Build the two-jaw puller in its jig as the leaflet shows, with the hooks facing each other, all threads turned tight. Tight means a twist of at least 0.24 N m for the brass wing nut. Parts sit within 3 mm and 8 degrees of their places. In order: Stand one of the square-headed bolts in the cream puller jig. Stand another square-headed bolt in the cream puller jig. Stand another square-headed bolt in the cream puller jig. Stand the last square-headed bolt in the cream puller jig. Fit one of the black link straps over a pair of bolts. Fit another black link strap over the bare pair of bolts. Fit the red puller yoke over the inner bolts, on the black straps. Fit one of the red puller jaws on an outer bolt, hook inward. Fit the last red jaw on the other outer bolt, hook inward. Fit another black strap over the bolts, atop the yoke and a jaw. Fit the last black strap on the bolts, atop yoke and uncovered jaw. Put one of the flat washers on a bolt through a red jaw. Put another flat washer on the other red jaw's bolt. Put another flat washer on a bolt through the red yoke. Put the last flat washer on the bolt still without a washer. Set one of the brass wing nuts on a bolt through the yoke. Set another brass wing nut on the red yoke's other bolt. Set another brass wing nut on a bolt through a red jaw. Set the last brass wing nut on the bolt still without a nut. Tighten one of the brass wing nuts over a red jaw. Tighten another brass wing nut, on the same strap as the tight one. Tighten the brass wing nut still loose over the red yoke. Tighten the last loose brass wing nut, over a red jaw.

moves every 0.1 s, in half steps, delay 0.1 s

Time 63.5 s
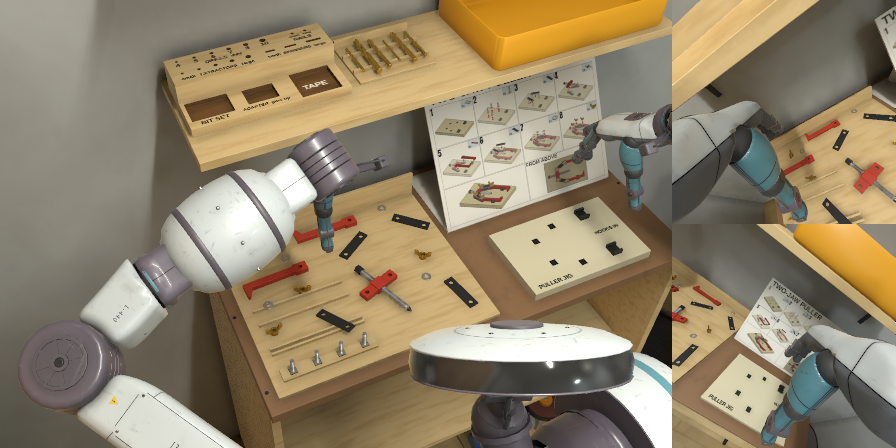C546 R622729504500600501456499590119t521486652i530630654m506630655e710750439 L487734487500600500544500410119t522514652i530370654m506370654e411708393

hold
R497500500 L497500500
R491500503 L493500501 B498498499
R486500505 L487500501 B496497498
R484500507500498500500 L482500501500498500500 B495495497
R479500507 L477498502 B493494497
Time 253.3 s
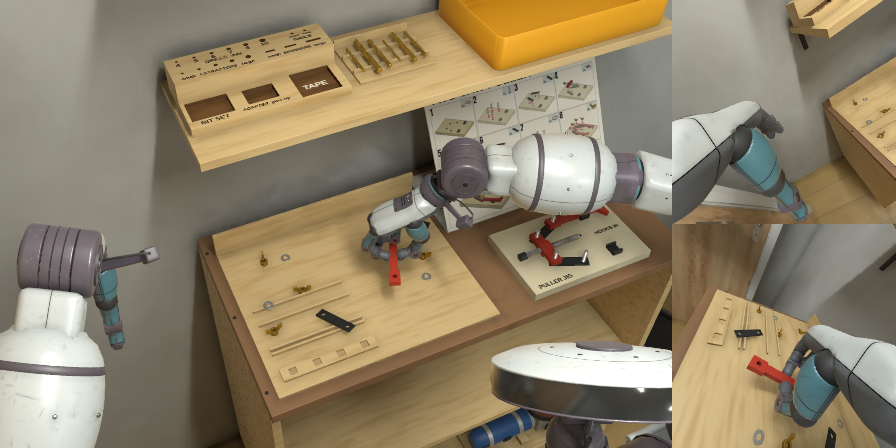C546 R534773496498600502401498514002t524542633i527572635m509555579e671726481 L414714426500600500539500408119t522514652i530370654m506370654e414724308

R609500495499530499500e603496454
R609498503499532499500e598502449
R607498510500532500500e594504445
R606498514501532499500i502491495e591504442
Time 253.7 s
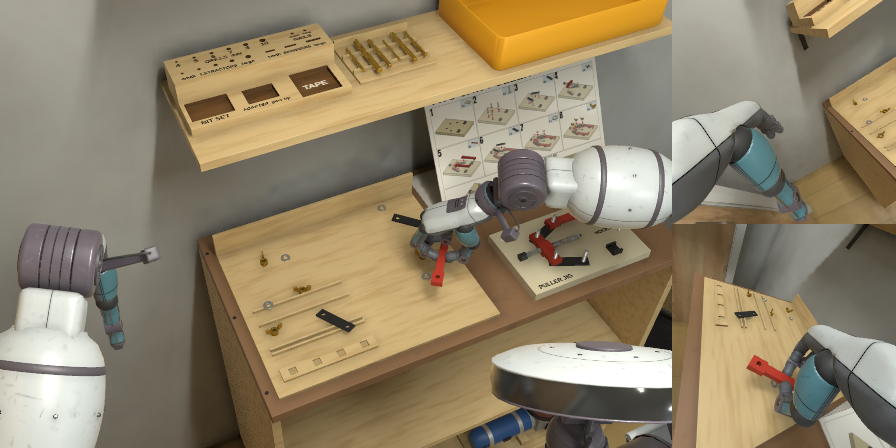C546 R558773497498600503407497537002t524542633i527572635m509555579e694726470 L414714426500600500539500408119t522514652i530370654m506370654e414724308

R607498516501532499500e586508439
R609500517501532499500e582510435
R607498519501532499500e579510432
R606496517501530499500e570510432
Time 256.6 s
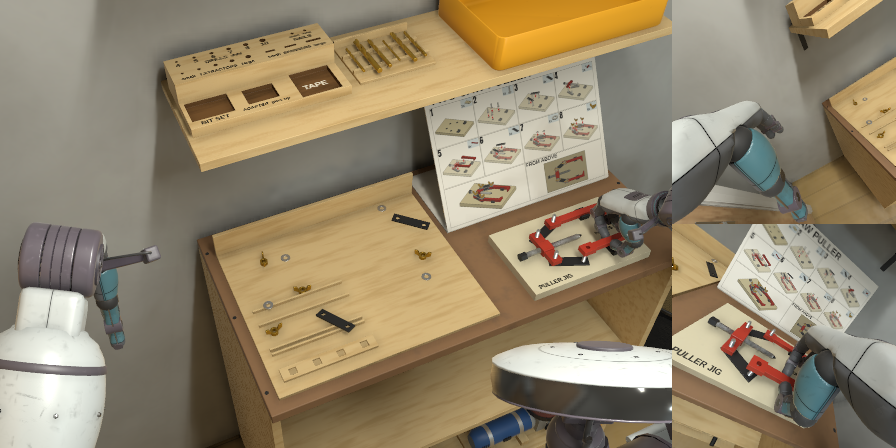C546 R637781510502600506465495594002t524541633i527571635m509555579e740737416 L414714426500600500539500408119t522514652i530370654m506370654e414725308

R500522500
R501520499
R501516499499500501500
R500508500
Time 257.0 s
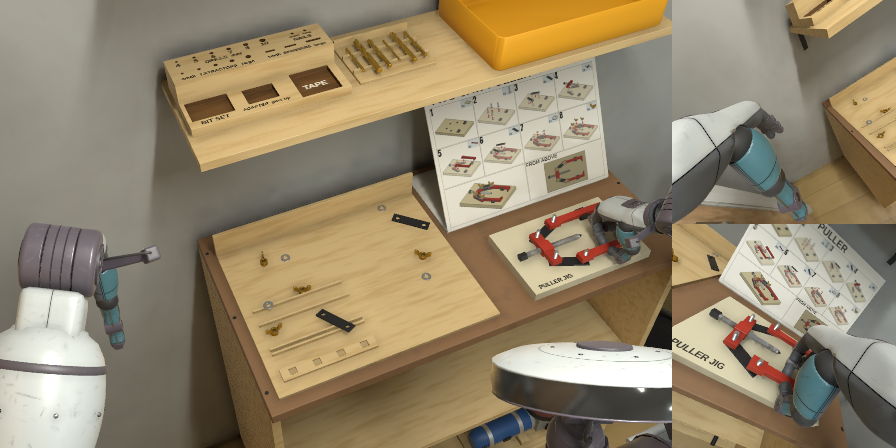C546 R637786510501600506465495594002t524541633i527571635m509555579e740737416 L414714426500600500539500408119t522514652i530370654m506370654e414725308

R500502500
hold
hold
R500500500t501504499i501495498
Rt500500499i500499500
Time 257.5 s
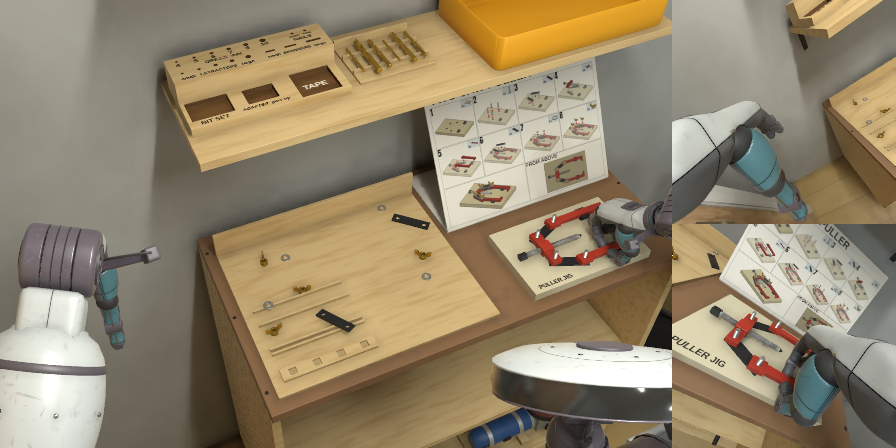C546 R637786510501600506465495594002t524541634i528571635m509555579e740737416 L414714426500600500539500408119t522514652i530370654m506370654e414725308

Rt500499500i500501500
hold
Rt500499500i500501499
Rt500499500i500501500
Rt500495500i499506499m500500501
Rt501494501i499508500m500499506
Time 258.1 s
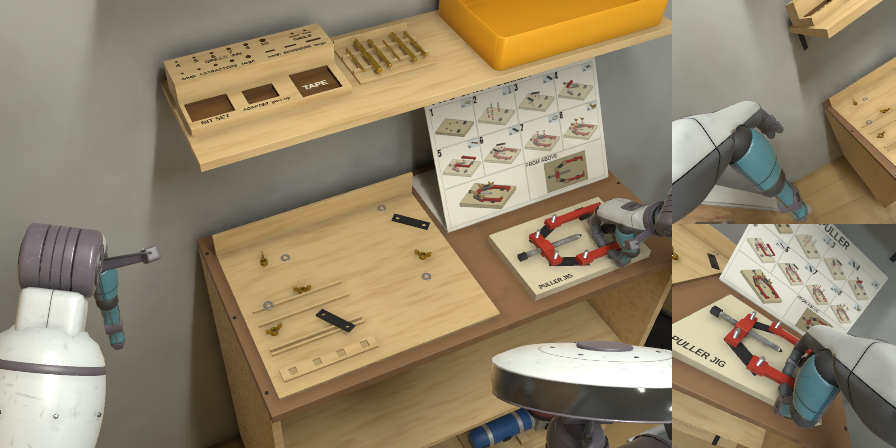C546 R637786510501600506465495594009t524537634i527576635m509555579e740737416 L414714426500600500539500408119t522514652i530370654m506370654e414725308

Rt501497500i499506500m500500507
Rt500501499i499502500m500500507
R500494500t500502499m500500507
R500484500m500499506
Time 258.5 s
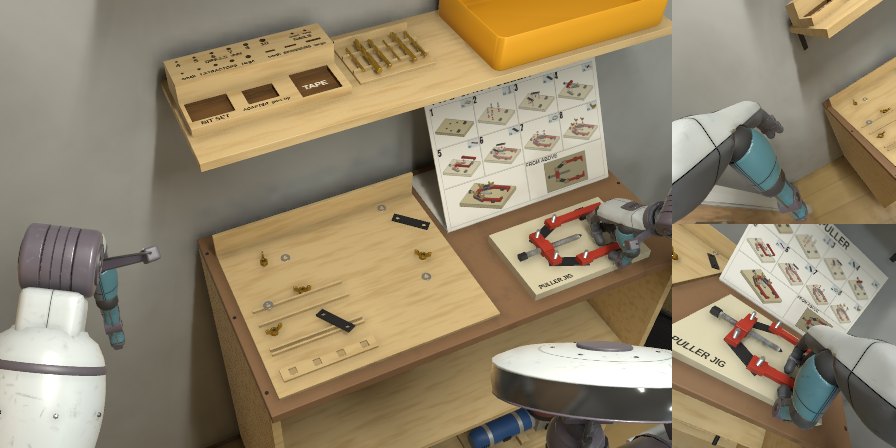C546 R637786510501600506465495594011t524536633i526580635m509555588e740737416 L414714426500600500539500408119t522514652i530370654m506370654e414725308

R500468500t500501500m500500505
R500456500
R500450500
R500452500
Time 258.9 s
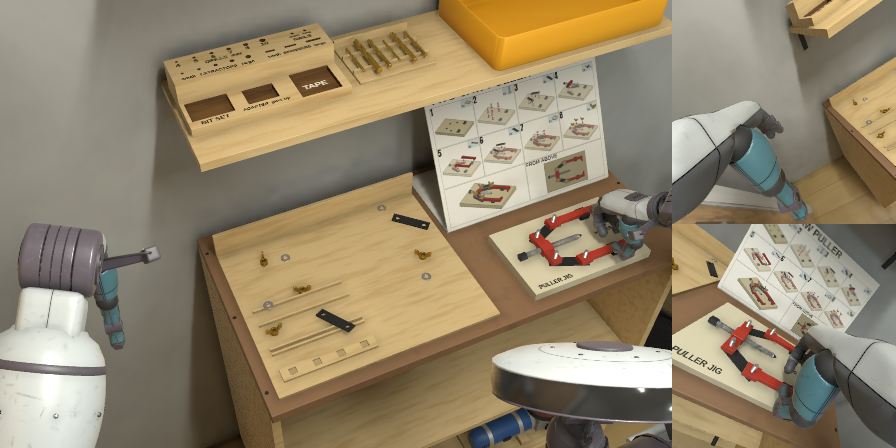C546 R637777510501600506465495594011t524537633i526580635m509555592e740736416 L414714426500600500539500408119t522514652i530370654m506370654e414725308

R499466501
R499486501
hold
R500500500
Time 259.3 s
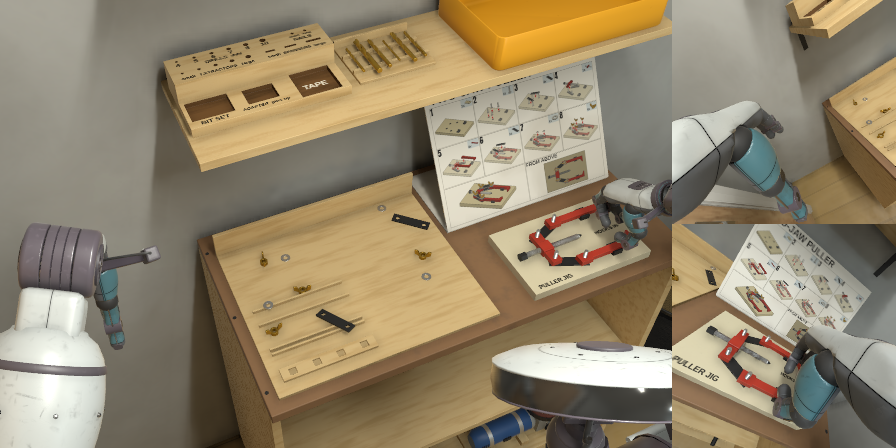C546 R637773510501600506465495594010t524537633i526580635m509555593e739736417 L414714426500600500539500408119t522514652i530370654m506370654e414725308

hold
R487498496500504500500t500498500i500502500
R463496488499508499500
R435496482500514497500t500498500
R413498476500518497500
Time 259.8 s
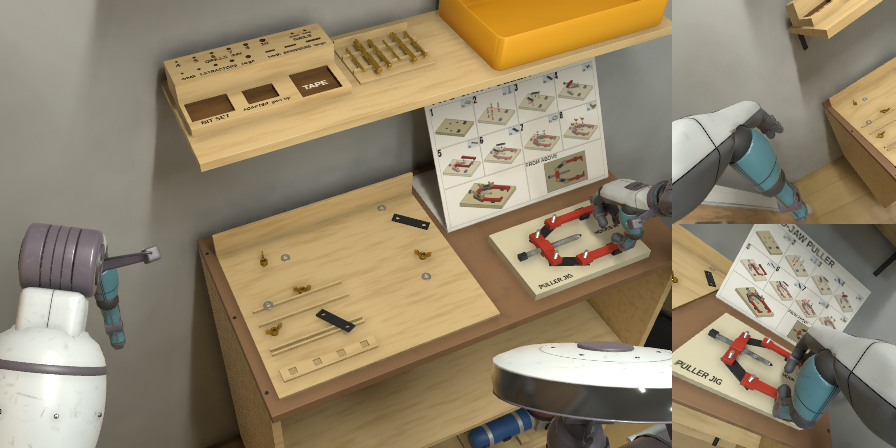C546 R629772508502600505471496596013t524535633i526582635m509555593e736735424 L414714426500600500539500408119t522514652i530370654m506370654e414725308

R401500473499520499500
R399500470497522497500
R399502470497522497500e418482610
R399500470499522496500e409480610
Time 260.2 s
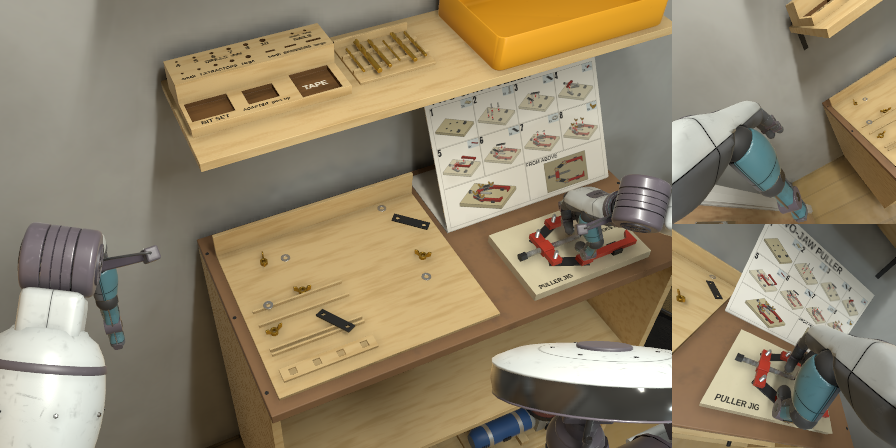C546 R611772502503600504485497599013t524535633i526582635m509555593e722733445 L414714426500600500539500408119t522514652i530370654m506370654e414724308

R399500470499522496500e401480607
R399502470497522497500e388486603
R397498472497522497500e380482597
R399500470499520496500e371480588
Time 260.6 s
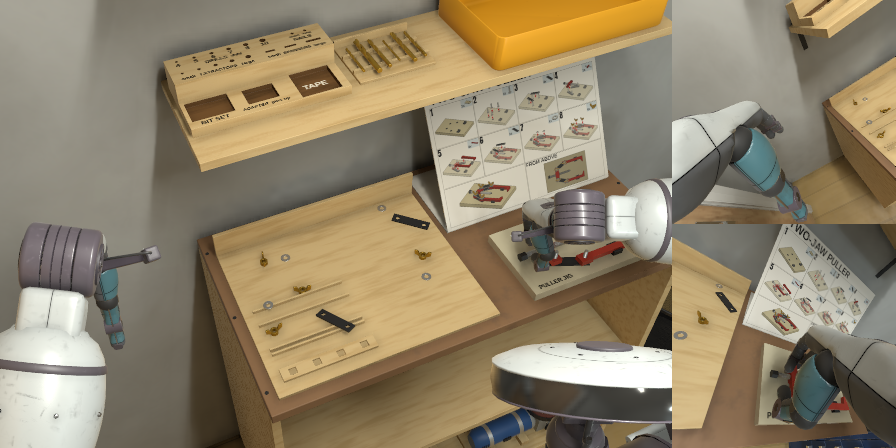C546 R587772495505600501503498600013t524535633i526582635m509555593e698729467 L414714426500600500539500408119t522514652i530370654m506370654e414725309

R399500470499520496500e366468577
R397500469497522497500e366438563
R399500470497522497500e362410544
R399496470500522497500e362398530
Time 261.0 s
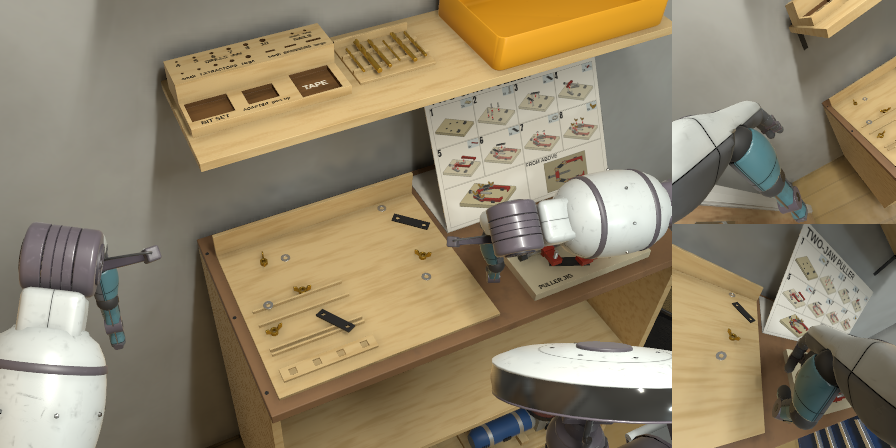C546 R565773489507600499519500598013t524535633i526582635m509555593e669717481 L414714426500600500539500408119t522514652i530370654m506370654e414725309

R401498470500522497500e361394515
R400498472499520499500e360410505
R400500472499520499500e361422495
R400500472499522499500e366448494
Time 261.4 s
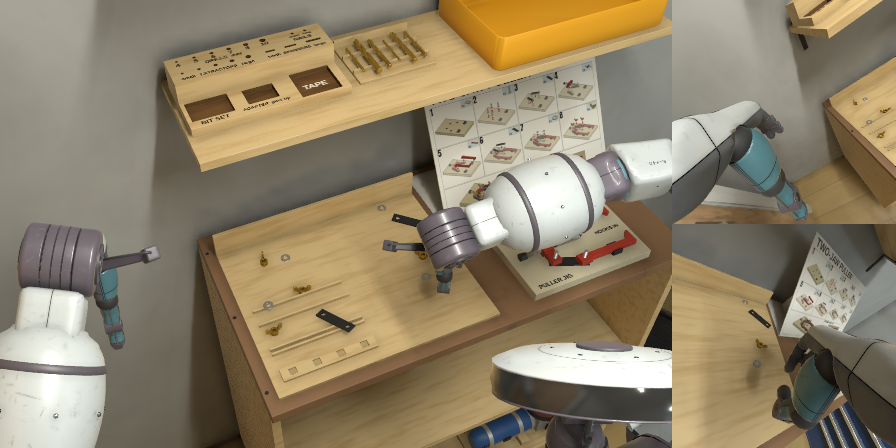C546 R543773482508600497535500594013t524535633i526582635m509555593e639697482 L414714426500600500539500408119t522514652i530370654m506370654e414725309

R400498472499522499500e369470491
R400500472497520500500e372466480
R401500470499520499500e375472474
R401498470499522499500e379492475
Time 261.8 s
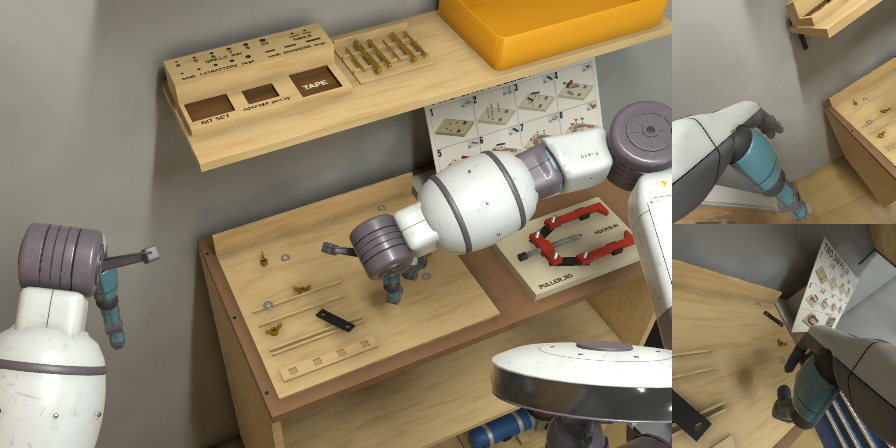C546 R522773476509599494550500587013t524535633i526582635m509555593e611690478 L414714426500600500539500408119t522514652i530370654m506370654e414725309

R401500470499522499500e386508477
R403502472499520499500e391516474
R423512478500516500500e415520479
R455530485500510500500e448522489
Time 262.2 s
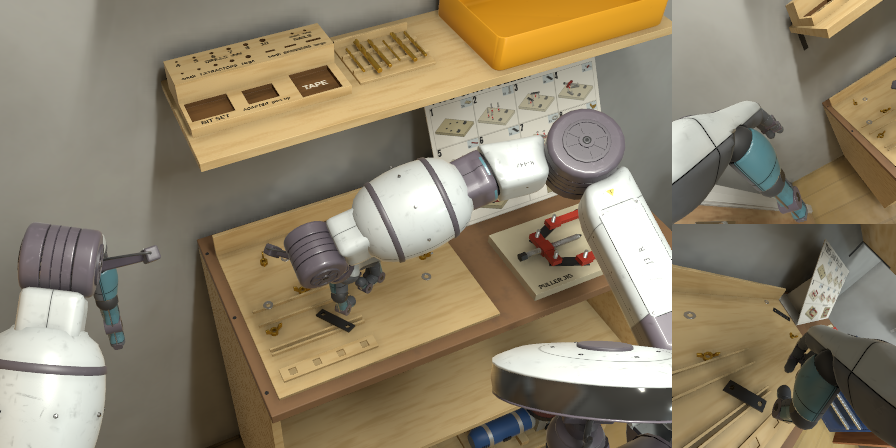C546 R504773470510599492562500579013t524535633i526582635m509555593e588693473 L414714426500600500539500408119t522514652i530370654m506370654e414725309

R483530494
R497518500
hold
hold
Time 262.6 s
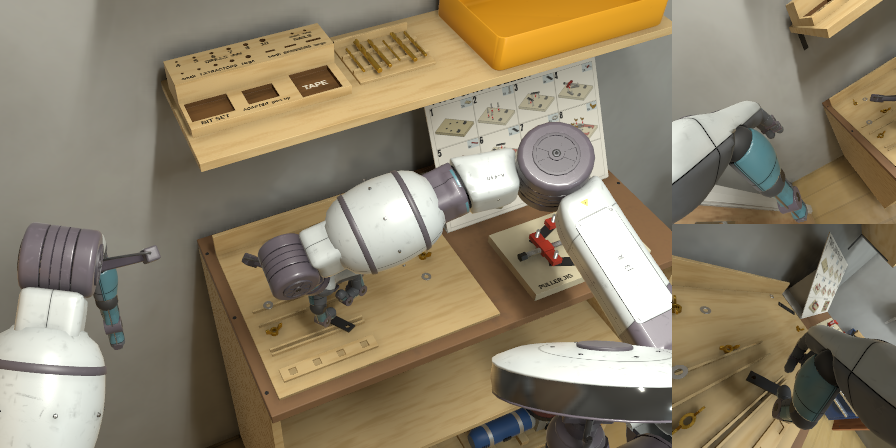C546 R500778469510599492564500577013t524535633i526582635m509555593e584695473 L414714426500600500539500408119t522514652i530370654m506370654e414724308

hold
hold
R491520506499496501500
R484540512499492501500
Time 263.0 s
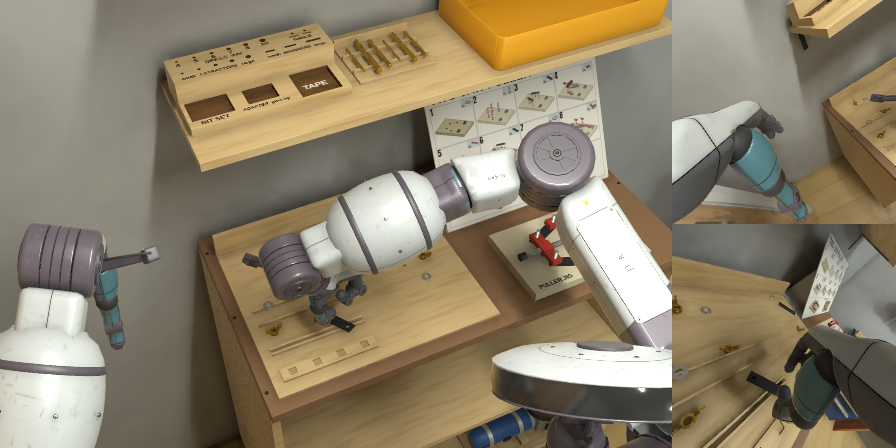C546 R499779469509599492563501578013t524535633i526582635m509555593e584696473 L414714426500600500539500408119t522514652i530370654m506370654e414724308

R486548511500492500500
R491540506
R496530501
R500520500e497504500
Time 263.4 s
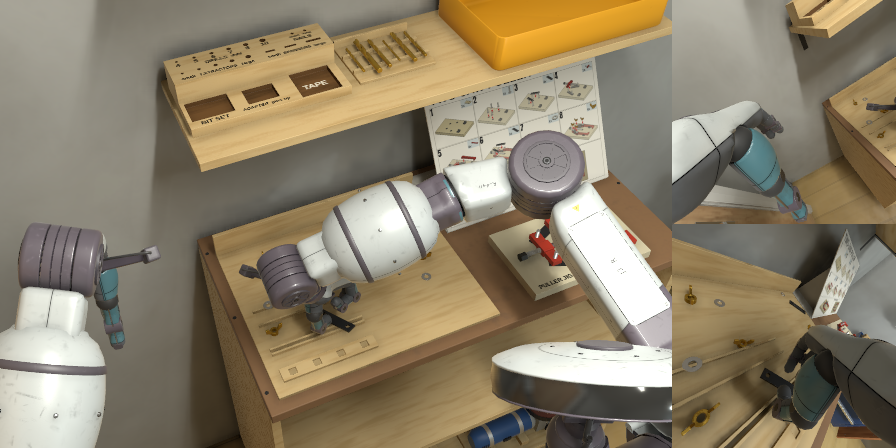C546 R497788471510599492560501580013t524535633i526582635m509555593e582702474 L414714426500600500539500408119t522514652i530370654m506370654e414724308

R501512501
hold
R500502500
hold
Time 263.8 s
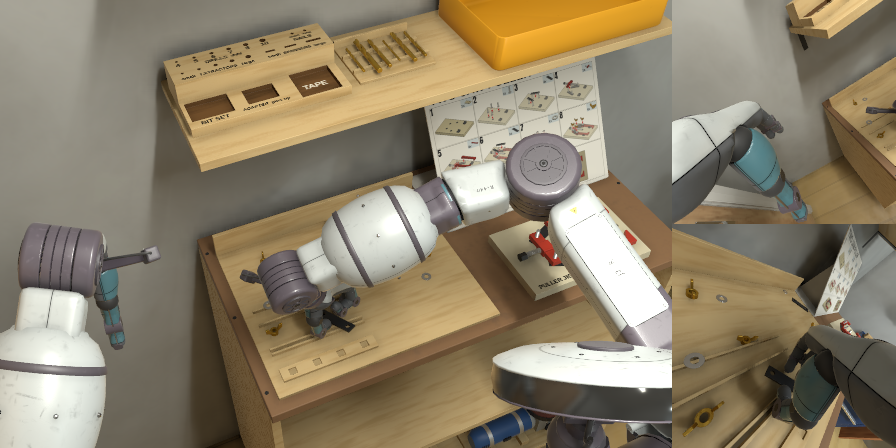C546 R497789471509599492560501580013t524535633i526582635m509555593e581702474 L414714426500600500539500408119t522514652i530370654m506370654e414724308

Rt500501500i500499500
Rt500505500i500495500
hold
Ri500495500
Ri501495500
Ri501495500
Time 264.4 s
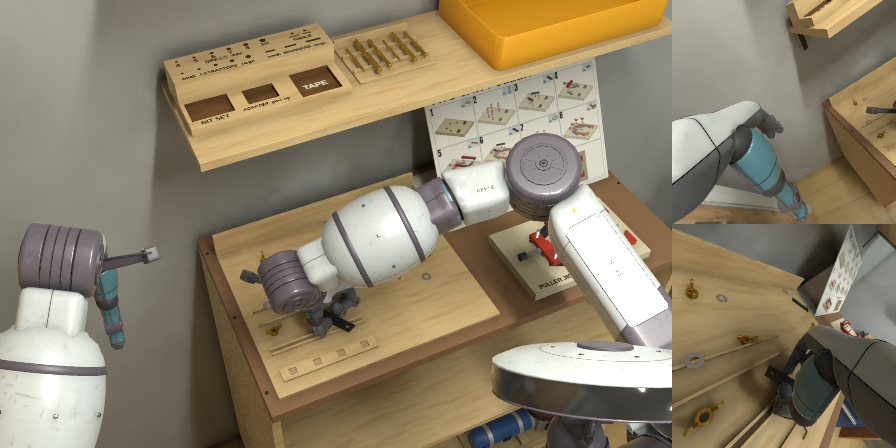C546 R497789471509599492560501580006t524539633i526577635m509555593e581702474 L414714426500600500539500408119t522514652i530370654m506370654e414724308

Rt500496500i500499500
Rt500501499i500497498m500500499
Rt501506497i501494496m500499496
Rt501510497i502490496
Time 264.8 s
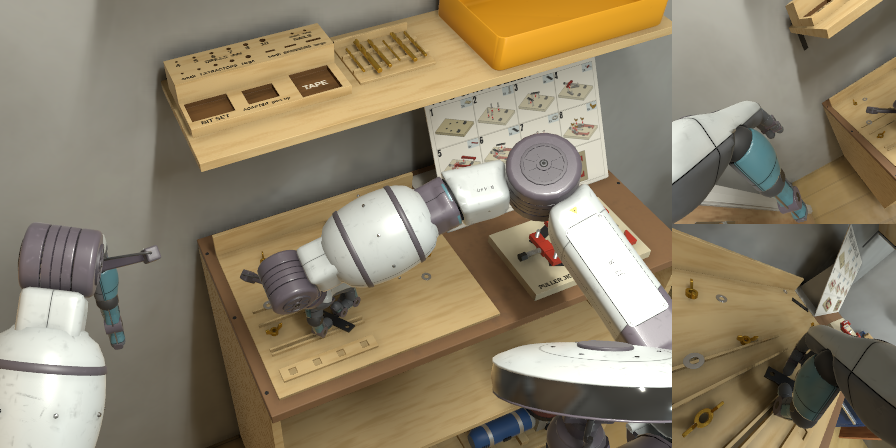C546 R497789471509599492560501580006t524538632i527574635m509555591e581702474 L414714426500600500539500408119t522514652i530370654m506370654e414724308

R500500500m500500496
R500496500t501510496m500500496
R500490500m500500496
R500482500t501511496i501490495m500500496
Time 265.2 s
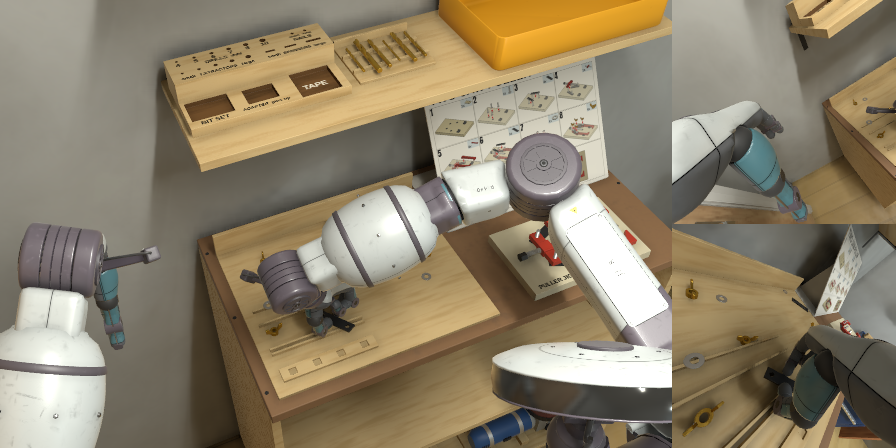C546 R497788471509599492560501580005t524538633i527574636m509554586e582701474 L414714426500600500539500408119t522514652i530370654m506370654e414724308

R500476500m500500496
R500470500
R500470500i502490495m500500496
R500482500
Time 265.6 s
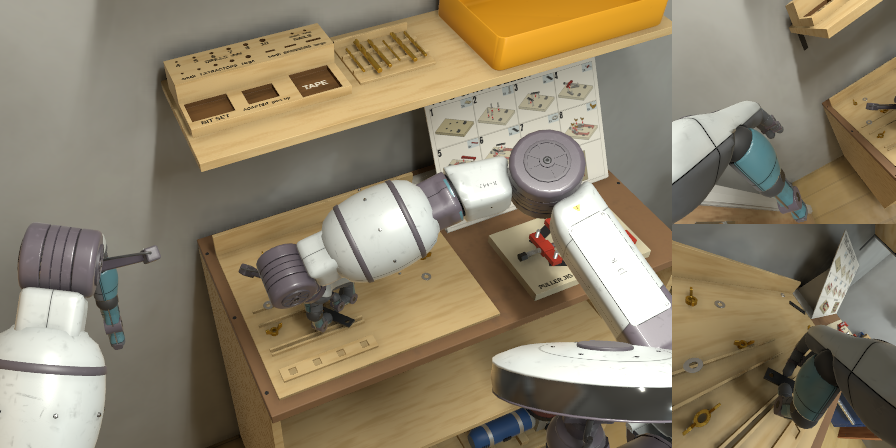C546 R497783471509599492560501580005t524538634i527574636m509554582e583698473 L414714426500600500539500408119t522514652i530370654m506370654e414724308

hold
Rt502511495m500502498
hold
R500494500
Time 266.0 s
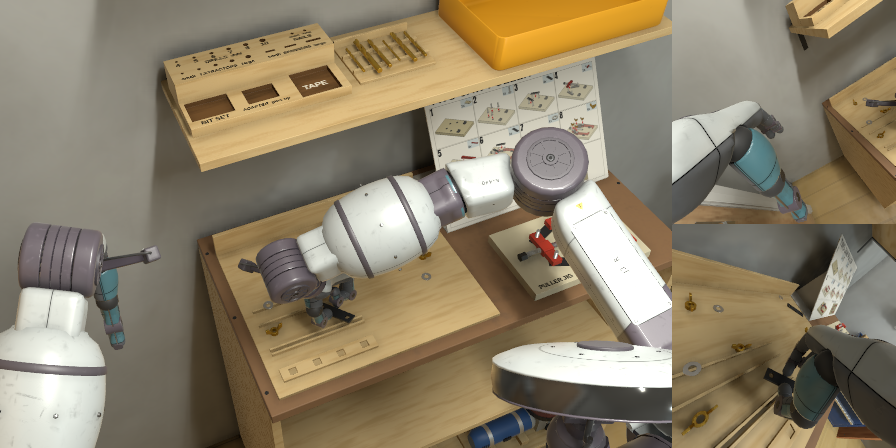C546 R497782471509599492560501580006t524538634i527574636m509556579e583698473 L414714426500600500539500408119t522514652i530370654m506370654e414724308

R503470503500498500500
R513450507500496500500e523470498
R545456521500484503500e563464511
R579476535500472503500e606472526
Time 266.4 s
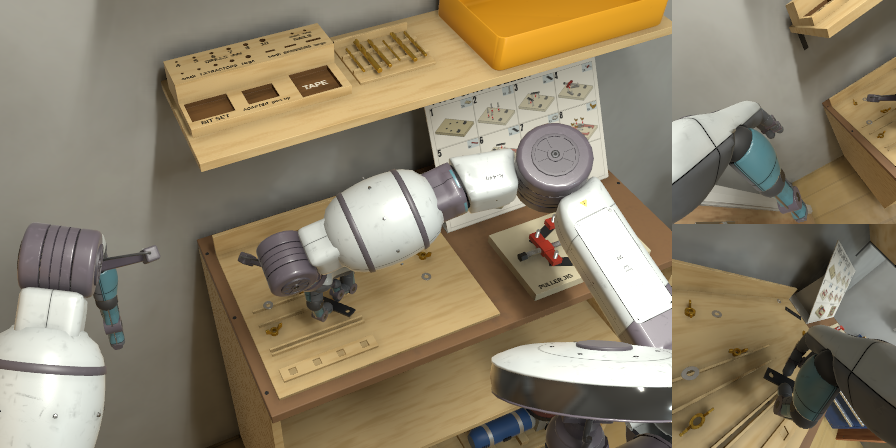C546 R499775472509599492558501582006t524538634i527574636m509556578e589693474 L414714426500600500539500408119t522514652i530370654m506370654e414725308

R598492547499466504500e630480530
R602500548500464506500e638492528
R600498548500464506500e643496521
R598498547501466504500e644502514
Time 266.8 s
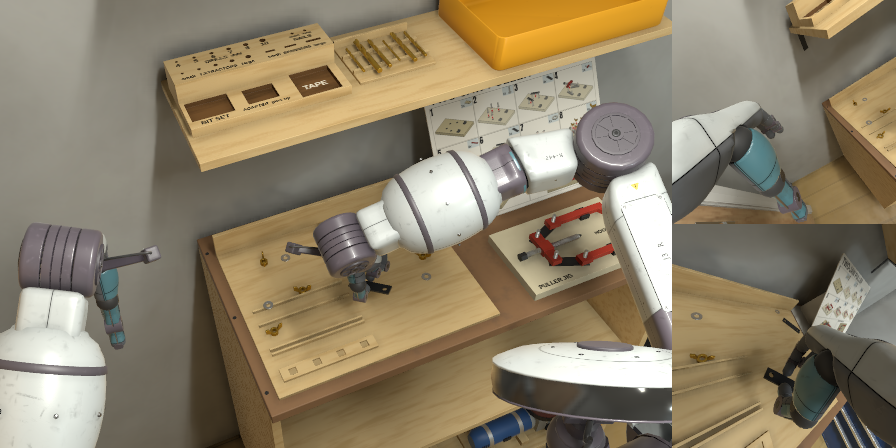C546 R519773482508600495535502594006t524538634i527574636m509556578e618691480 L414714426500600500539500408119t522514652i530370654m506370654e414725308

R598498547501466504500e647508505
R600502545499464504500e653516497
R601500547500464506500e657522487
R601500550501466504500e657528478
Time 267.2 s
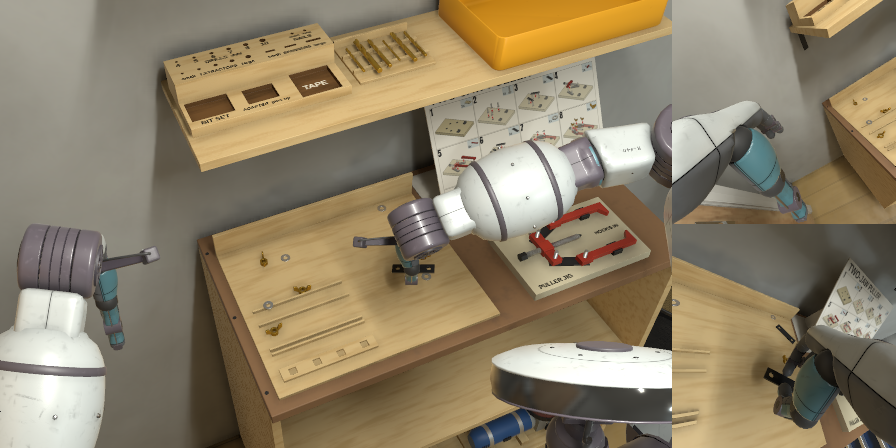C546 R540773492506600497509503600006t524538634i527574636m509556578e651693479 L414714426500600500539500408119t522514652i530370654m506370654e414725308

R600500548501466504500e653534468
R600500545500466506500e652544459
R600500545500466506500
R600500548500464506500e642576446
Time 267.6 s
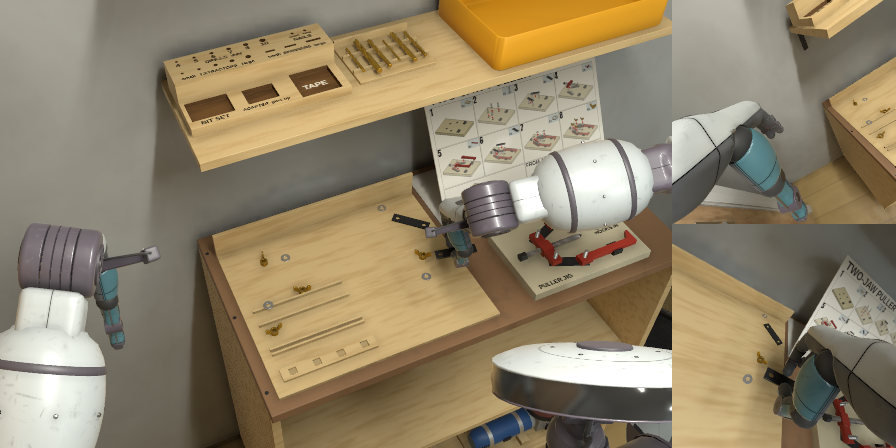C546 R564773504503600499479502598006t524538634i527574636m509556578e683703471 L414714426500600500539500408119t522514652i530370654m506370654e414724308

R600500548500464506500e633580438
R602502548500466506500e619564430
R601500547500466506500e606552425
R598500547500464506500e587548429
